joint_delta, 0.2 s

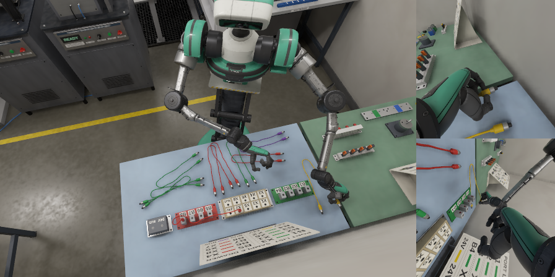R joints 57 13 -80 88 44 -25 -57, 490 207 1026, 79 37 -50, -42 91 0, 14, tips 17 26 106, 17 67 108, 6 43 74, -10 40 66, -21 39 59. L joints 62 54 -88 58 36 -68 150, 534 590 895, 44 20 -87, 40 -92 -1, 3, tips 19 -33 106, 18 -58 108, 7 -45 62, -10 -43 56, -22 -41 51. Torso joints 381. Base. Camera 885 52 2021, -46 -12 -88, -20 98 -3

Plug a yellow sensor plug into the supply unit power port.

R499500501501498499501500t500500500i500500500m500500500r500500499l500500500 L512574499604506515418497t500496498i501506497m500500501r500500500l501500500 B500500500
